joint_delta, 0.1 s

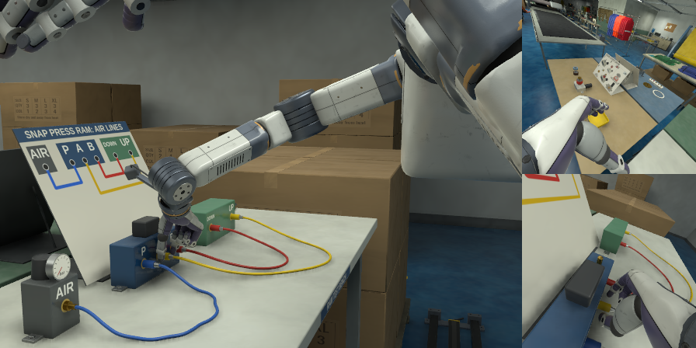R joints 70 16 -99 68 43 -93 159, 644 -172 53, 34 0 -94, -2 -100 -1, 18, tips 14 25 124, 14 73 126, 7 44 66, -10 41 58, -22 41 53. L joints -37 55 91 141 71 -99 97, 320 491 444, 69 -26 -68, -27 -96 9, 96, tips 15 12 123, 21 -106 124, 4 -106 125, -13 -107 122, -28 -104 102. Torso joints 814. Base. Camera 59 804 387, 35 -93 -14, -94 -35 0

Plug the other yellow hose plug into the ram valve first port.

R525521499552518472509509t501493500i500503499m500500506r500499505l501499504 L500499500500500500499500 B500500500
